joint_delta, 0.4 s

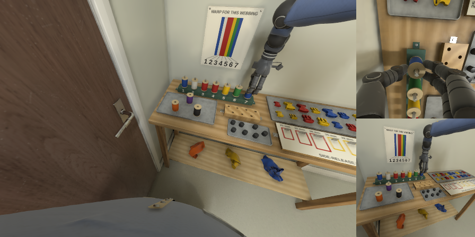R joints 123 29 -130 92 -67 28 -30, 841 -228 98, -3 1 -100, -100 3 3, 31, tips 0 -28 176, 15 26 178, -15 25 178. Torso joints 588. Base. Camera 132 17 541, 63 19 -76, 28 -96 0

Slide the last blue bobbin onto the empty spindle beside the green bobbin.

R501500501501499501500507t500496500i500504500m500504500 B500500500
